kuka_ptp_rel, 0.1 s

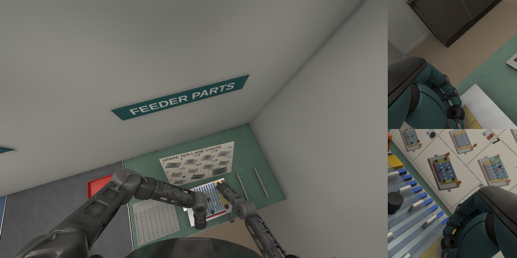R joints -45 19 -15 102 29 -20 -37, 164 -171 60, -1 0 -100, 80 60 -1, 16, tips 14 32 124, 24 62 125, 6 63 125, -10 43 56. L joints 32 8 -119 82 70 -54 -88, 18 -23 61, 1 0 -100, 99 13 1, 15, tips 15 -32 124, 24 -63 125, 6 -62 126, -10 -43 56. Torso joints 734. Base. Head 0 69. Camera 216 0 992, 36 0 -93, 0 -100 0

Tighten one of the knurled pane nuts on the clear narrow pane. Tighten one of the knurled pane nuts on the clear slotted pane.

R: PTP_REL {A1 0.79, A2 1.90, A3 -1.28, A4 -0.01, A5 1.01, A6 0.06, A7 -0.54}
R: GRIP(0.7)
R: SET_thumb({thumb_x -0.7, thumb_y -6.2, thumb_z 2.0})
R: SET_index({index_x 0.8, index_y 3.7, index_z 1.0})
R: SET_middle({middle_x -0.1, middle_y 3.5, middle_z 1.9})
L: PTP_REL {A1 -0.34, A2 0.80, A3 0.37, A4 0.63, A5 -0.60, A6 1.05, A7 1.45}
L: GRIP(0.6)
L: SET_thumb({thumb_x 0.1, thumb_y 5.8, thumb_z 1.9})
L: SET_index({index_x 0.7, index_y -3.1, index_z 0.8})
L: SET_middle({middle_x 0.0, middle_y -4.2, middle_z 1.3})
